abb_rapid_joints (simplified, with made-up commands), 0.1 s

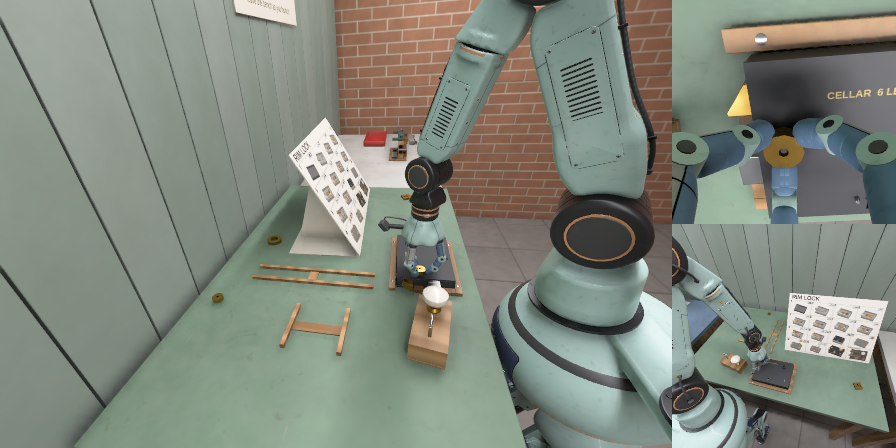R joints 27 10 145 12 18 86, 232 -127 49, 0 0 -100, -56 -83 0, 19, tips 0 -16 146, 14 7 146, -17 10 146. Torso joints 274. Base. Camera 290 495 524, 20 -85 -49, -98 -20 -6
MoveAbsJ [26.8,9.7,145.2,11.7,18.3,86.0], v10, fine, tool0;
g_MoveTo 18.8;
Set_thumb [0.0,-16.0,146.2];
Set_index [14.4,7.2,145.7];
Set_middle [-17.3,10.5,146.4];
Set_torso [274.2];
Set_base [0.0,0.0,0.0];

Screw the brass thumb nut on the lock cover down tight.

MoveAbsJ [26.9,9.6,145.2,11.8,18.3,88.9], v10, fine, tool0;
g_MoveTo 3.8;
Set_thumb [0.0,2.4,136.6];
Set_index [-6.6,-2.8,132.8];
Set_middle [6.2,-4.4,131.8];
Set_base [0.0,0.1,0.0];
